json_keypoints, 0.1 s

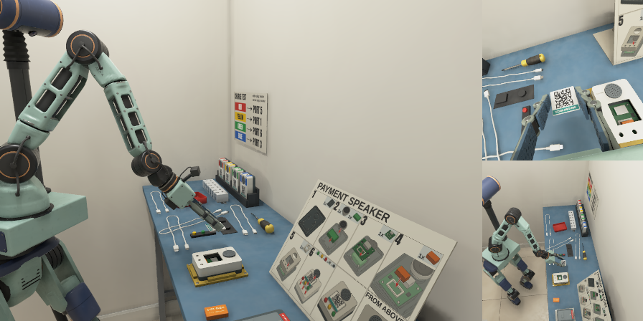R 503 257 926, 53 44 -72, 63 -78 0, 55. Base. Camera 898 -672 1348, -30 93 -22, 95 31 0
{"arm": {"points": [438.3, 204.2, 1012.3, 479.1, 285.6, 925.7, 525.9, 227.5, 925.3]}, "base": [0.0, 0.0, 0.000]}

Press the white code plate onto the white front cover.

{"arm": {"points": [454.5, 156.1, 1011.5, 498.3, 233.4, 924.6, 539.0, 182.9, 924.4]}, "base": [0.0, -0.1, 0.000]}
